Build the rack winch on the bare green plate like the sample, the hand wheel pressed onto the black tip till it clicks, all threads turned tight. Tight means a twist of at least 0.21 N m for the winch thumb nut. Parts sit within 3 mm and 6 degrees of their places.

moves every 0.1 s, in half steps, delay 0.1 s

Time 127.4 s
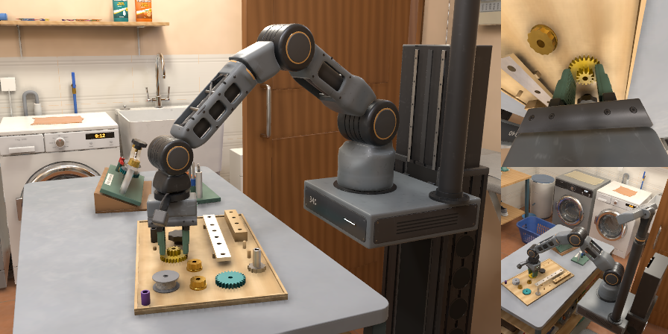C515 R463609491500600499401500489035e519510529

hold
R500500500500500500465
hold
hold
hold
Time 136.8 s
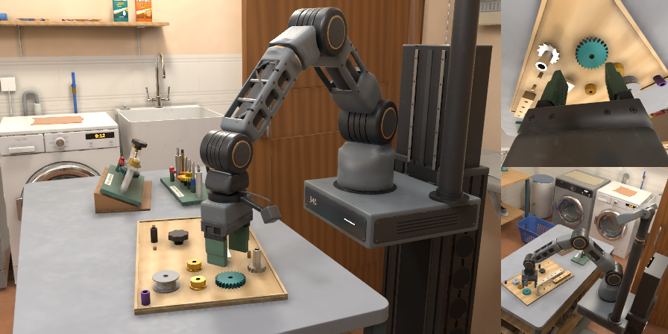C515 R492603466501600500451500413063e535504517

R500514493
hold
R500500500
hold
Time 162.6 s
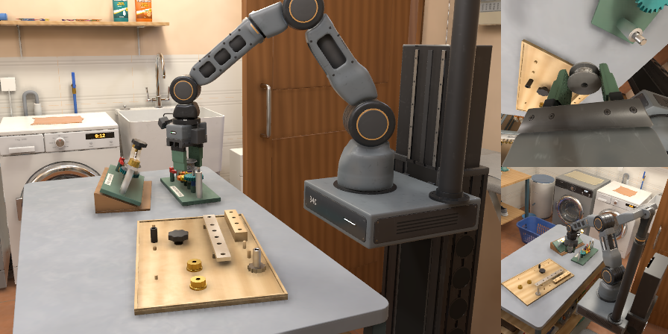C515 R461583573500600499559501581047e532488568

R497484607500504500500
R498488604
R498504588
R498520568502502499500
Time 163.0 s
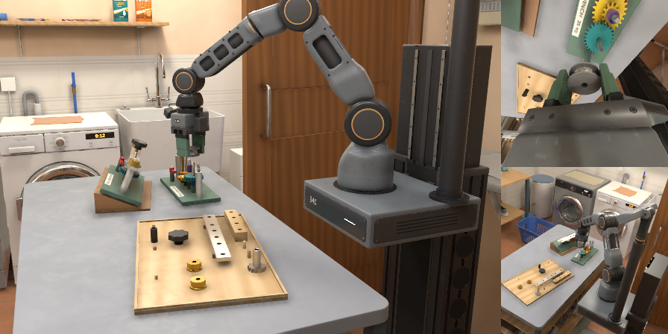C515 R461582597500600499561501579047e531489576

R497524540
R499520516
R501512502
R500504500
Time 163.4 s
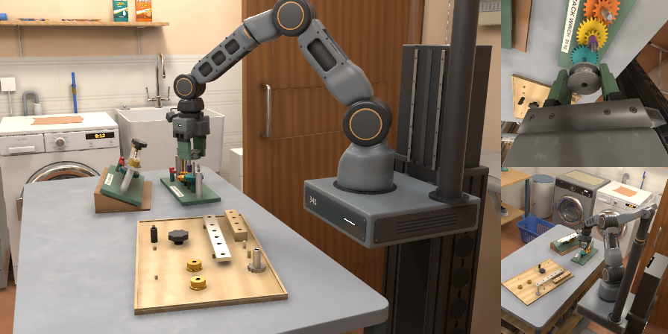C515 R461585600501600499561500579047e529492579

hold
hold
R502504499
R503508498501502502500
R503512498
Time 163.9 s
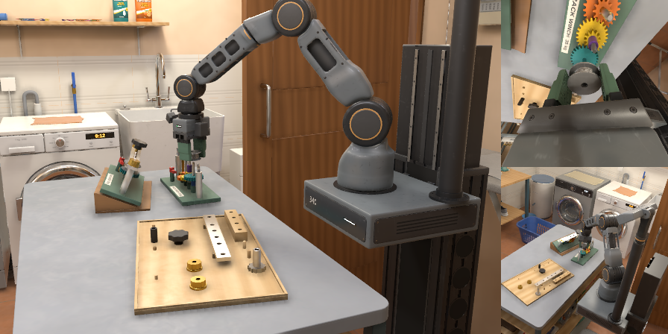C515 R461586600500600500562500579047e528492579

R500512497
R499518498
R500524500
R500528500
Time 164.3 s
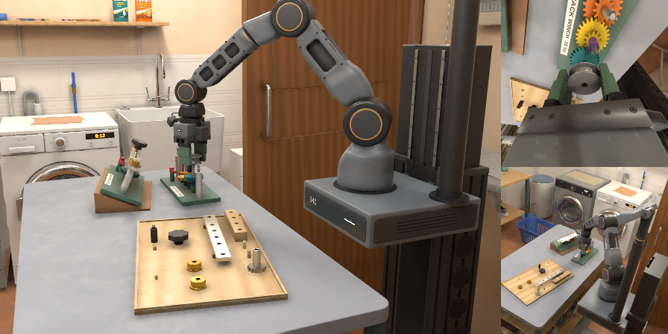C515 R461590600500600500562500579047e527493579

R500530500
R500526500
R500520500
R502512499
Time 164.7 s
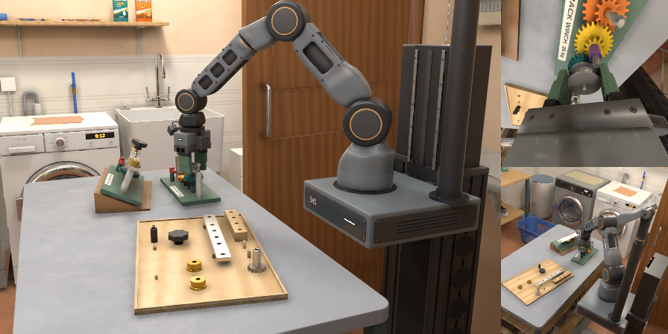C515 R461596600500600500562500579047e524495580

R502506499
R500502500
hold
hold
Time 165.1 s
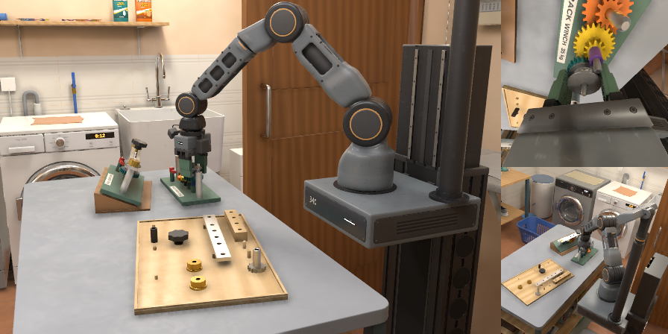C515 R461597600500600500562500579047e524495580

R500500500
R500500500498498501510
R500500500498498501509
R500500500500500500500
hold
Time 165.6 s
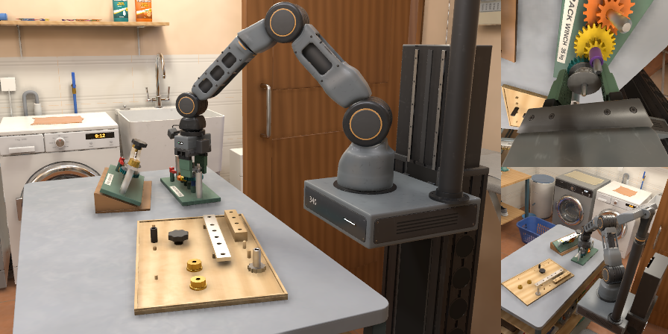C515 R461597600499600499561501579047e524495580

hold
hold
R500488500
R500466500
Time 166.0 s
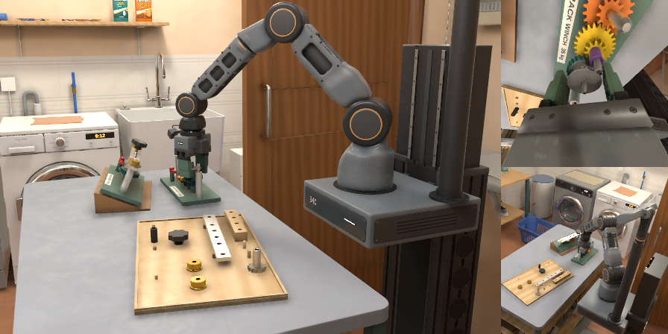C515 R461597600500600499561501579056e525495580

R499444488
R495432466
R490440440
R488468417500498500500
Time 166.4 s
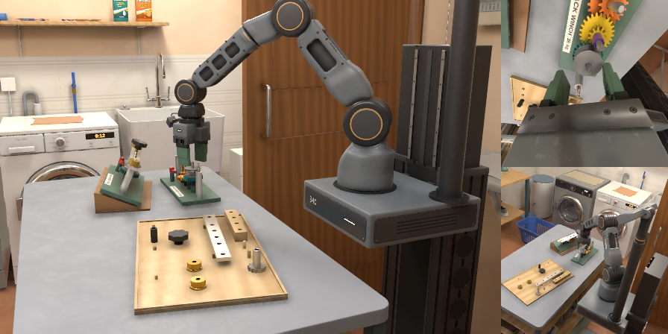C515 R460583593499600499561501579056e530490575

R486492404500496500472
R485508399
R485514399499498498500
R486516401499498498500
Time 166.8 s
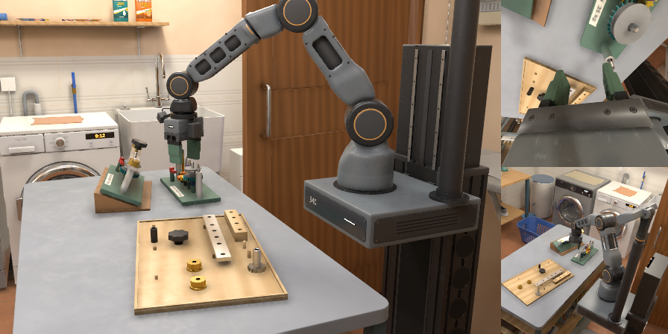C515 R457583574500600500560500580056e529490567

R485516399500498500500
R486516401
R486516401498498501500
R486516401498496501500
